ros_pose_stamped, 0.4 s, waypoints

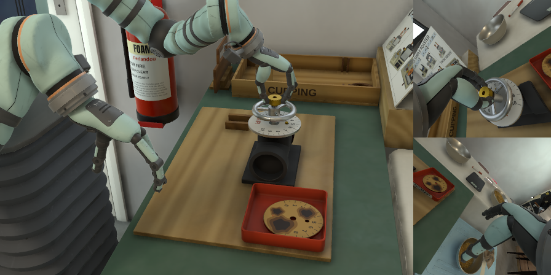R 427 -178 236, 0 0 -100, 100 0 0, 81, tips 13 -10 103, 18 89 104, 3 90 105. L 528 223 177, 0 1 -100, -88 -47 -1, 22, tips 14 -22 104, 18 -56 105, 3 -57 105. Base. Camera 742 -618 599, -35 79 -51, 92 38 -5
right_pose: {position: {x: 0.4273, y: -0.1784, z: 0.2362}, orientation: {x: -0.707, y: -0.707, z: 0.000, w: 0.001}}
right_gripper: {position: 0.0806}
right_thumb: {thumb_x: 0.0126, thumb_y: -0.0103, thumb_z: 0.1033}
right_index: {index_x: 0.0178, index_y: 0.0890, index_z: 0.1043}
right_middle: {middle_x: 0.0034, middle_y: 0.0896, middle_z: 0.1053}
left_pose: {position: {x: 0.5280, y: 0.2226, z: 0.1768}, orientation: {x: -0.857, y: 0.515, z: 0.001, w: 0.004}}
left_gripper: {position: 0.0217}
left_thumb: {thumb_x: 0.0136, thumb_y: -0.0218, thumb_z: 0.1041}
left_index: {index_x: 0.0178, index_y: -0.0556, index_z: 0.1047}
left_middle: {middle_x: 0.0034, middle_y: -0.0566, middle_z: 0.1048}
base: {forward: 0.0000, left: 0.0000, turn_left: 0.000}

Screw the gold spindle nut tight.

right_pose: {position: {x: 0.4274, y: -0.1780, z: 0.2362}, orientation: {x: -0.707, y: -0.707, z: 0.001, w: 0.000}}
left_pose: {position: {x: 0.5265, y: 0.2236, z: 0.1771}, orientation: {x: -0.599, y: 0.801, z: -0.002, w: 0.001}}
left_gripper: {position: 0.0060}
left_thumb: {thumb_x: 0.0133, thumb_y: -0.0314, thumb_z: 0.1015}
left_index: {index_x: 0.0178, index_y: -0.0496, index_z: 0.1037}
left_middle: {middle_x: 0.0034, middle_y: -0.0536, middle_z: 0.1038}
